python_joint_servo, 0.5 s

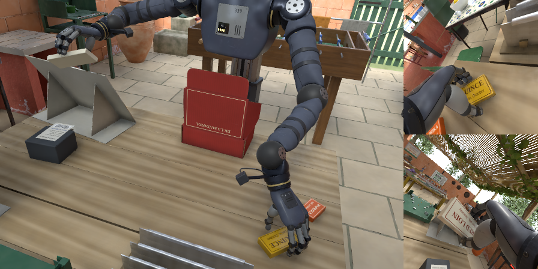R joints 28 71 -33 122 2 -43 73, 599 -332 1126, 71 0 -71, 71 0 71, 53, tips 15 13 124, 21 80 125, 4 80 125, -13 71 121, -27 76 109. L joints 41 29 -35 55 7 -71 74, 648 428 803, 0 0 -100, -53 -85 0, 74, tips 15 -1 125, 21 -90 125, 4 -91 125, -12 -92 122, -28 -93 108. Torso joints 760. Base. Camera 1211 475 1422, -76 -40 -52, -49 87 5
right.servo_j([0.494, 1.244, -0.582, 2.126, 0.035, -0.750, 1.270])
right.gripper.move(0.053)
right.move_thumb(0.015, 0.013, 0.124)
right.move_index(0.021, 0.080, 0.125)
right.move_middle(0.004, 0.080, 0.125)
right.move_ring(-0.013, 0.071, 0.121)
right.move_little(-0.027, 0.076, 0.109)
left.servo_j([0.715, 0.507, -0.617, 0.960, 0.128, -1.232, 1.300])
left.gripper.move(0.074)
left.move_thumb(0.015, -0.001, 0.125)
left.move_index(0.021, -0.090, 0.125)
left.move_middle(0.004, -0.091, 0.125)
left.move_ring(-0.012, -0.092, 0.122)
left.move_little(-0.028, -0.093, 0.108)
torso.move(0.760)
base.move(0.000, 0.000, 0.000)

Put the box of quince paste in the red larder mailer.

right.servo_j([0.494, 1.245, -0.581, 2.128, 0.036, -0.750, 1.271])
right.gripper.move(0.038)
right.move_thumb(0.017, 0.035, 0.121)
right.move_index(0.021, 0.066, 0.124)
right.move_middle(0.004, 0.073, 0.123)
left.servo_j([0.712, 0.498, -0.619, 0.936, 0.120, -1.209, 1.306])
left.gripper.move(0.061)
left.move_thumb(0.015, -0.010, 0.125)
left.move_index(0.021, -0.079, 0.125)
left.move_middle(0.004, -0.081, 0.125)
left.move_ring(-0.012, -0.082, 0.122)
left.move_little(-0.027, -0.084, 0.109)
